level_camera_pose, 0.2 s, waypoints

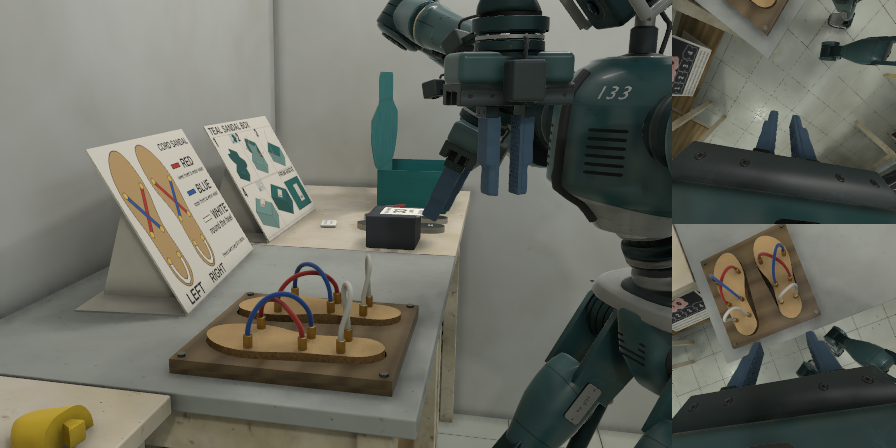R 141 171 897, -39 90 17, 39 -1 92, 60. L 162 99 642, 1 100 -1, 98 -1 19, 18. Base. Camera 375, 0 21 98, 100 0 0
R535543474461590517539499592060 L540525410501600499598499519018 B500500500

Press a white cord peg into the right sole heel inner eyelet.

R535542474 L541525410
